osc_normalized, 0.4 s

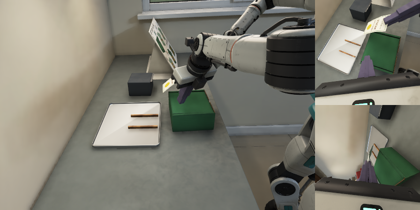R 551 -118 162, 64 68 -36, -40 -10 -91, 0. L 540 35 127, 33 -38 -86, -75 -66 0, 0. Base. Camera 433 732 523, 23 -83 -51, -97 -24 -5

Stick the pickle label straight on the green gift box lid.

[-0.346, 0.285, -0.011, 0.001, 0.007, 0.031, 1.00, 0.000, 0.000, 0.000, 0.000, 0.000, 0.000, 1.00, 0.000, 0.000, 0.000]
